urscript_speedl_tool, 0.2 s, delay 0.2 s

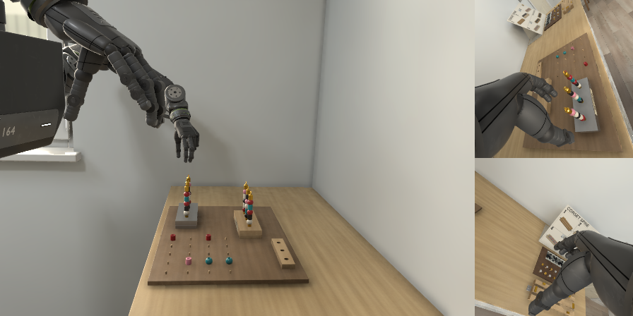R -137 38 417, 0 100 0, 100 0 -9, 81, tips 13 -10 103, 18 89 104, 3 90 105, -11 90 102, -24 88 86. L -161 227 1134, 0 100 0, -52 0 85, 59, tips 13 -3 105, 20 -75 105, 5 -75 106, -8 -34 55, -17 -33 50. Base. Camera 416, 1 20 98, 100 -3 0

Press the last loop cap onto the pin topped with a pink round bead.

speedl(in_tool([0.000, 0.000, 0.000, 0.00, 0.00, 0.00]), a=5) # right
rq_move(0) # right
set_thumb([0.000, 0.000, 0.000]) # right
set_index([0.000, 0.000, 0.000]) # right
set_middle([0.000, 0.000, 0.000]) # right
set_ring([0.000, 0.000, 0.000]) # right
set_little([0.000, 0.000, 0.000]) # right
speedl(in_tool([0.000, 0.072, 0.020, 0.00, 0.01, -0.69]), a=5) # left
rq_move(67) # left
set_thumb([0.000, 0.000, 0.000]) # left
set_index([0.000, 0.000, 0.000]) # left
set_middle([0.000, 0.000, 0.000]) # left
set_ring([0.000, 0.000, 0.000]) # left
set_little([0.000, 0.000, 0.000]) # left
set_base([0.000, 0.000, 0.00])
